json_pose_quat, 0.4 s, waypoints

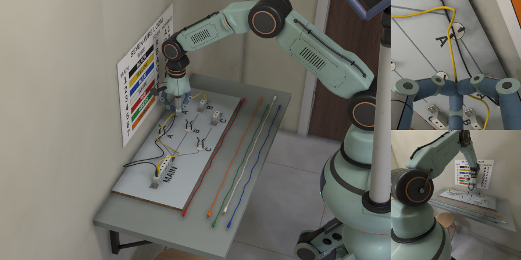R 588 -72 83, -1 0 -100, 46 -89 -1, 0, tips 0 -5 134, 8 5 134, -6 4 134. Base. Camera -9 1444 1254, 26 -75 -61, -94 -34 2
{"arm": {"position": [0.588, -0.072, 0.083], "rotation": [0.003, -0.972, -0.236, 0.003], "gripper": 0.000, "thumb": [0.000, -0.005, 0.134], "index": [0.008, 0.005, 0.134], "middle": [-0.006, 0.004, 0.134]}, "base": [0.000, 0.000, 0.000]}

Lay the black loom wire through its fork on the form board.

{"arm": {"position": [0.565, -0.057, 0.089], "rotation": [0.000, -0.998, -0.066, 0.007], "thumb": [0.000, 0.000, 0.130], "index": [0.001, 0.000, 0.129], "middle": [0.001, -0.001, 0.129]}}
